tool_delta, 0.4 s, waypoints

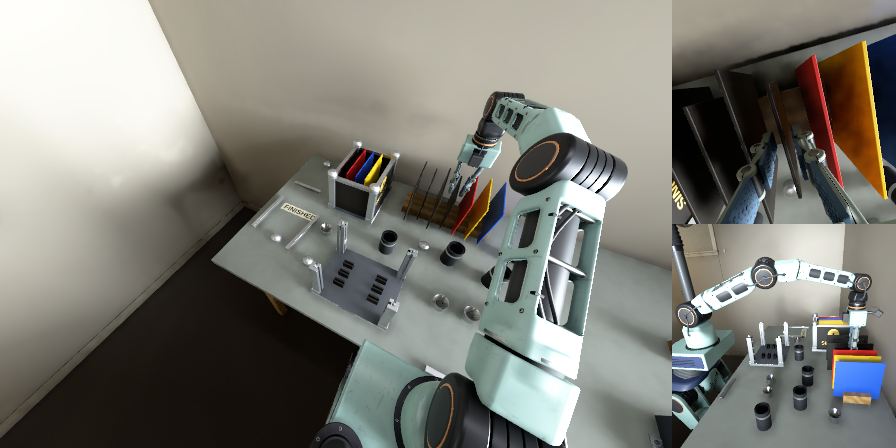R 429 546 584, 2 100 -1, 88 -2 -47, 24. Base. Head 28 52. Camera 697, 0 79 62, 100 0 0

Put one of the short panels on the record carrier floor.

R500501500500500500476 B500500500
